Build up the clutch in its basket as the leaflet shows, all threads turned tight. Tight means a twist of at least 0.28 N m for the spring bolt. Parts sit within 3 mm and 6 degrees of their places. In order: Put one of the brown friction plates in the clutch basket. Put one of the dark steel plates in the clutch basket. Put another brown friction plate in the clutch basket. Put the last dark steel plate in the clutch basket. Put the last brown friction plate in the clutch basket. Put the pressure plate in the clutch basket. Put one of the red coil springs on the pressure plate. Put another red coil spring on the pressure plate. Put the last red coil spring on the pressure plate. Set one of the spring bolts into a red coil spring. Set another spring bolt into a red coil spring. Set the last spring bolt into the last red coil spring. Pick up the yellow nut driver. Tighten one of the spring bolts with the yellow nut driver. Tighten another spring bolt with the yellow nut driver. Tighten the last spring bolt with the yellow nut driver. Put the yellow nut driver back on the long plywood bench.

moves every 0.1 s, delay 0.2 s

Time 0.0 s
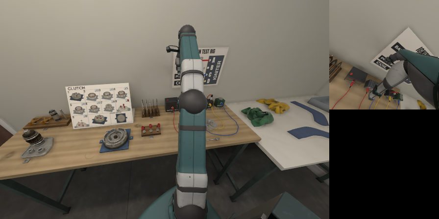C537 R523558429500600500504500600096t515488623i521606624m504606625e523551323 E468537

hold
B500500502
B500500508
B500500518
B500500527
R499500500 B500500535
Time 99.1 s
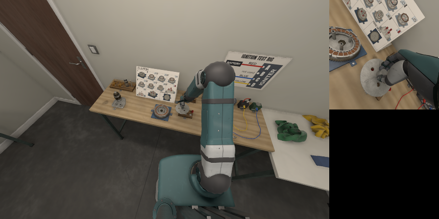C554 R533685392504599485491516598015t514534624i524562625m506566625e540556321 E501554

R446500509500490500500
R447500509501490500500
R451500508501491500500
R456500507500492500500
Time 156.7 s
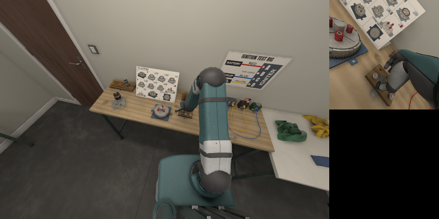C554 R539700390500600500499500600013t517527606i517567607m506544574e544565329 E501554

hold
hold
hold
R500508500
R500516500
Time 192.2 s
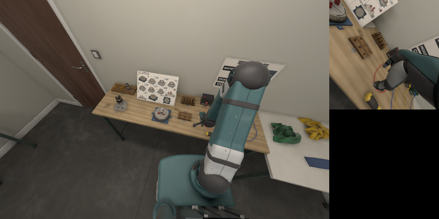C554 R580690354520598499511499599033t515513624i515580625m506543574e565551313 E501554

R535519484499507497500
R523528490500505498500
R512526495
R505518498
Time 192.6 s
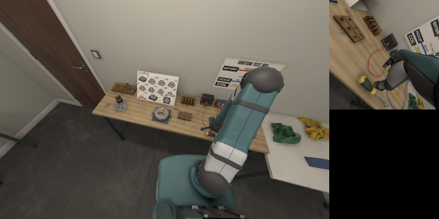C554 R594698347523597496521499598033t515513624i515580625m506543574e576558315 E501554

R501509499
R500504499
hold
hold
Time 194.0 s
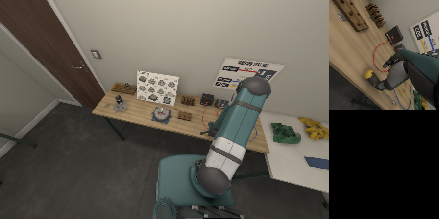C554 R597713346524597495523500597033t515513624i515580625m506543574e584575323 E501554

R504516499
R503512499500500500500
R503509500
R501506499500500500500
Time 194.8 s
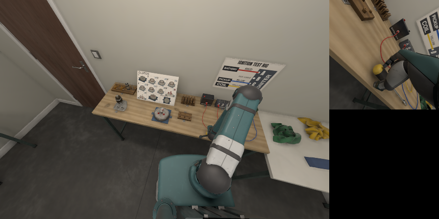C554 R599724345524597494524500597033t515513624i515580625m506543574e587584326 E501554

hold
Rt500505500i500495500
Rt500504500i500495500
Rt500504500i500495500
Rt500504500i500495500
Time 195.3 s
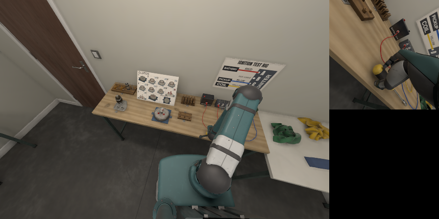C554 R599724345524597494524500597026t515518624i515575625m506543574e587584326 E501554

Rt500504500i500495500
Rt500504500i500498500
Rt500504500i500501500
Rt500505500
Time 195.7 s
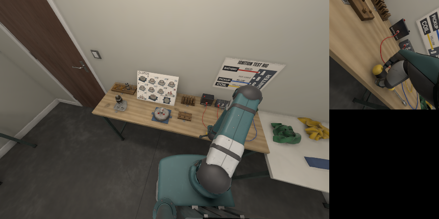C554 R599724345524597494524500597018t515523624i515569626m506543574e587584326 E501554

Rt500502499i500496499
Rt500504499i500493499m500500497
hold
Rm500500497
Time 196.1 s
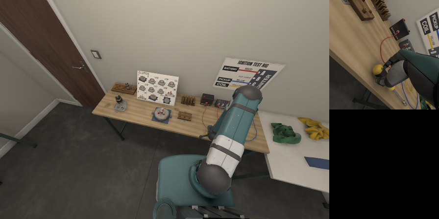C554 R599724345524597494524500597016t515525624i515570625m506543574e587584326 E501554

R500498500t500505499m500500497
R501491500m500500497
R501482500m500500497
R500472500
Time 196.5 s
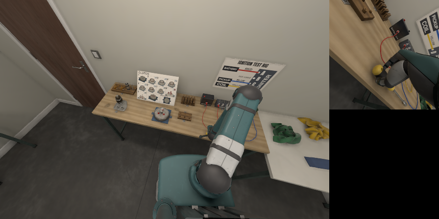C554 R599723345524597494524500597016t515525624i515568625m506543570e587582325 E501554

R500465500
R500461500
R500460499m500501499
R500462499
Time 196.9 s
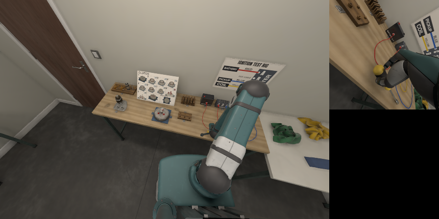C554 R599710345524597494524500597016t515525624i515568625m506543567e583568319 E501554

R500464499
R501467500
R501470500
R500474500
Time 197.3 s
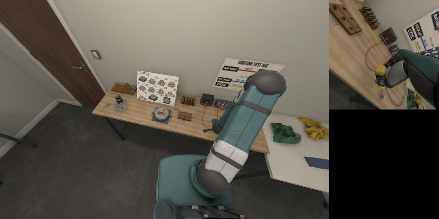C554 R599694345524597494524500597016t515525624i515568625m506544567e577553309 E501554

R500477500
R500481499
R501484500
R501487500
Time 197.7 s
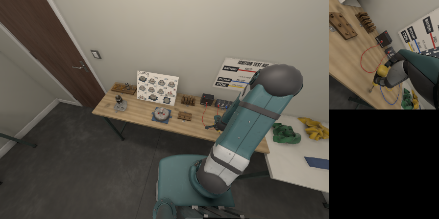C554 R599683345524597494524500597016t515525624i515568625m506544567e572545301 E501554

R501490500
hold
hold
R500500500
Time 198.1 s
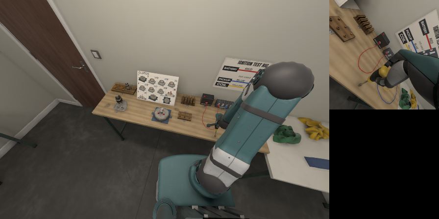C554 R599678345524597494524500597016t515525624i515568625m506544567e570542298 E501554

hold
Rt500506499i501493499
Rt501511497i502488497
R500499500t501515496i502485496m500500498
R497493502500499500500i502485496m500500497
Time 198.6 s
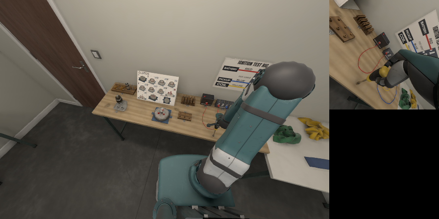C554 R599678345524597494524500597016t515525624i515568625m506544566e570542298 E501554

R492485504500498500500t501516496i502484496
R485475506500496500500m500501498
R479466508500494500500
R474461511500492500500
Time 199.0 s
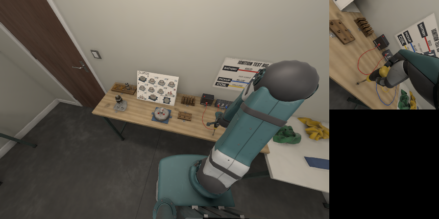C554 R596672347524597495521500598015t515526624i515567626m506545563e565538293 E501554

R471460513500491500500
R466465515500491501500
R461472518500490502500
R457482520500489502500
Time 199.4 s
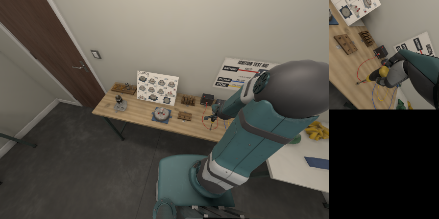C554 R584656352524597498508500600016t515526624i515567626m506545563e553531279 E501554

R453491522500489502500
R451497522500489503500
R450500523500489503500
R450502522500490503500
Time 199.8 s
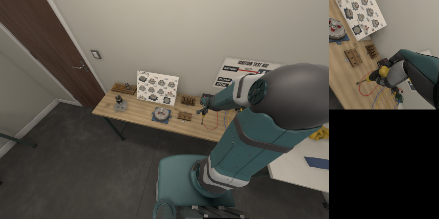C554 R565651361522598502492500600016t515526624i515567626m506545563e548530277 E501554

R450502522500491503500
R450502522500491503500
R450502522500491503500
R449502522500492503500
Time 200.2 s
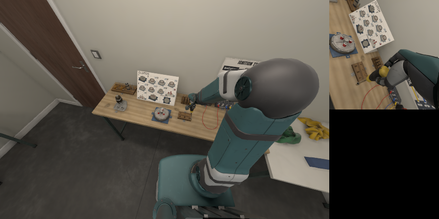C554 R545651370518598504478500598016t515526624i515567626m506545563e545532283 E501554

R449502522499492503500
R450502522499493503500
R450502522499493503500
R450501522500494503500
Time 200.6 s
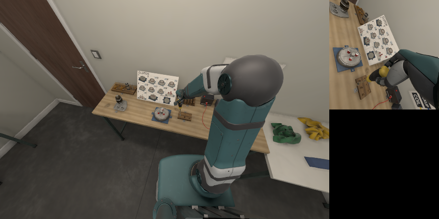C554 R524652380514599505467500594016t515526624i515567626m506545563e540535292 E501554

R452501521500494503500
R457502518499495502500
R464503515499496502500
R478505509
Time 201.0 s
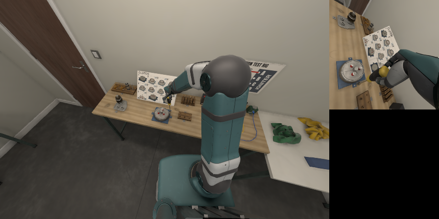C554 R505652389510599504459501591016t515526624i515567626m506545563e533540299 E501554

R490507503
R497506500
hold
hold
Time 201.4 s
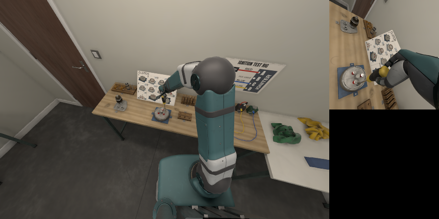C554 R499655391509599504457500590016t515526624i515567626m506545563e530542303 E501554

R500500500
hold
hold
Ri502484495m499497500
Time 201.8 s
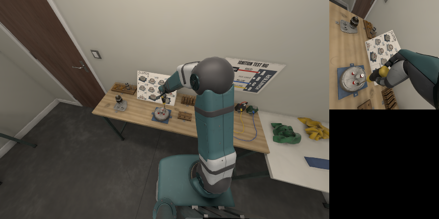C554 R499655391509600504457500590016t515526624i515567626m506545563e530542303 E501554

hold
Rm499497500
Rm500498501
Rm500498501
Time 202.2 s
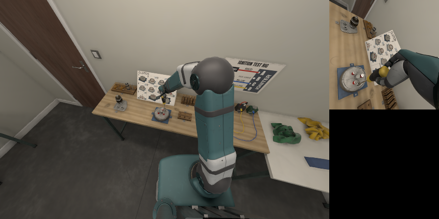C554 R499655391509600504457500590014t515526624i515567625m505542563e530542303 E501554

hold
hold
hold
hold
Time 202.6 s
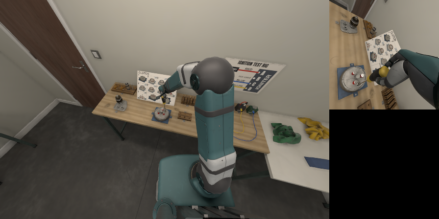C554 R499655391509600504457500590013t515526624i515567625m505540564e530542303 E501554

R501495500500504503500
R502491500500507505500
R503492499500507506500
R502498500500507505500
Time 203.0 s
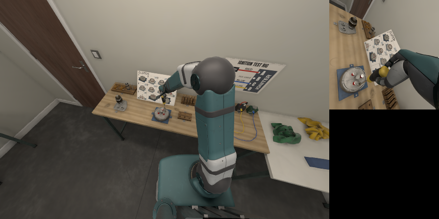C554 R499653391505600504462499592013t515526624i515567625m505540564e531542302 E501554

R501503501500504503500
R501506501
R501504500
R500502499
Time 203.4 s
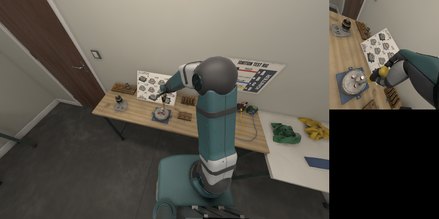C554 R499654391501600504468497595013t515526624i515567625m505540564e531542302 E501554

hold
hold
hold
hold
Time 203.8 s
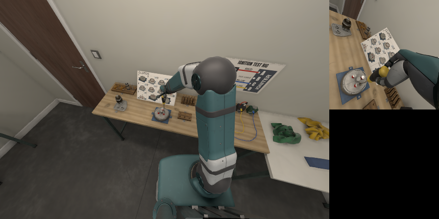C554 R499655391501600504467497595013t515526624i515567625m505540564e531542303 E501554

R501499500
hold
hold
hold
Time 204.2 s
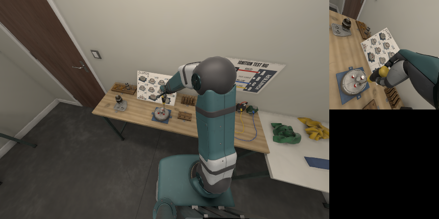C554 R499655391501600504468497595013t515526624i515567625m505540564e531542302 E501554

hold
R499500500
R498501500
R498502499
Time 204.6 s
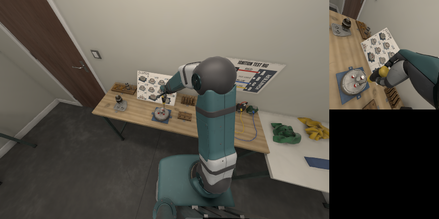C554 R499655391501600504467497595013t515526624i515567625m505540564e531542303 E501554

R498502499
R498502499500499500500
R498501500
R499501500
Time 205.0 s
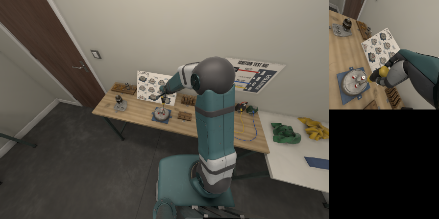C554 R498656391501600504467497594013t515526624i515567625m505540564e530542303 E501554

R499502500
R500503500
R500502500
R500502500
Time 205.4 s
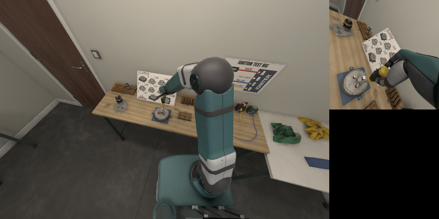C554 R498657391501600504467497594013t515526624i515567625m505540564e530543304 E501554

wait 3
R501501500
R501499499
hold
R500499500
hold
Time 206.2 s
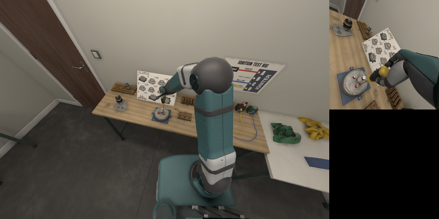C554 R498657391501600504467497594013t515526624i515567625m505540564e530543303 E501554

R501499500
hold
hold
R500500500
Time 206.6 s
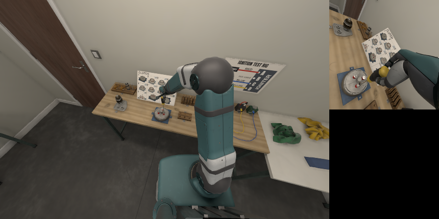C554 R498657391501600504467497594013t515526624i515567625m505540564e530543303 E501554

R500501500
R500502500
R501502500
hold
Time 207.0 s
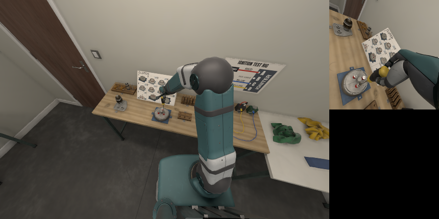C554 R498657391501600504467497594013t515526624i515567625m505540564e530543304 E501554

hold
hold
R500501500501497498500
R499501500502493495500
R499501500502491494500
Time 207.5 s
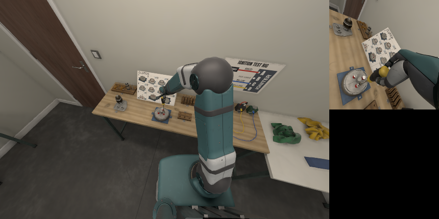C554 R498657391502600504465497594013t515526624i515567625m505540564e530543304 E501554

R500501500502492494500
R501501500500498499500
R501501500498506504500
R503501501497513509500
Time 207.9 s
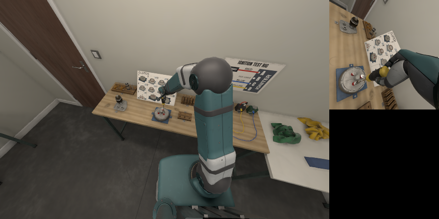C554 R499657391508599507457497590013t516526624i515567625m505540564e530543304 E501554

R504501501496517512500
R504500501496518513500
R504499500497518513500
R504500499498518513500
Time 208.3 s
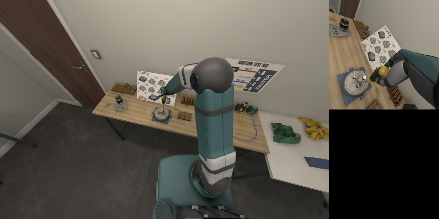C554 R499658391493600501479497598013t516526624i515567625m505540564e531543304 E501554

R504500499499518514500
R503500499499518514500
R503501499500517514500
R503501499502516514500
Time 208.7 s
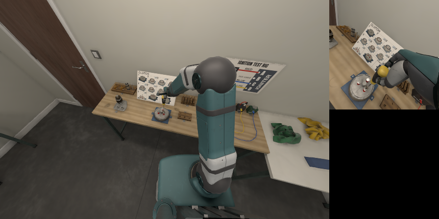C554 R500658391473596503506498600013t514526624i515567625m505540564e532542304 E501554

R502501498503515515500
R502502497503514515500
R502502497504513515500
R502502498505513516500
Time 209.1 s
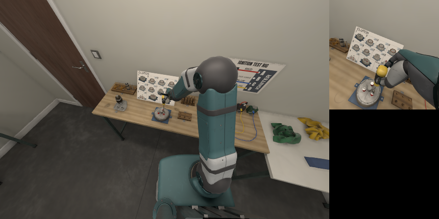C554 R500658391455588515529499596013t514526624i515567625m505540564e532542304 E501554

R501503498507513517500
R501504497509512518500
R501504497510511519500
R501504497511510519500
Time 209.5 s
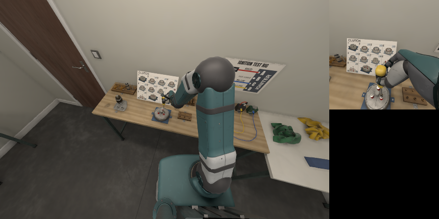C554 R500658390439572533546499589013t514526624i515567625m505540564e532545307 E501554

R501504498510507517500
R500503499
R499502500499500499500
R499501500497498495500
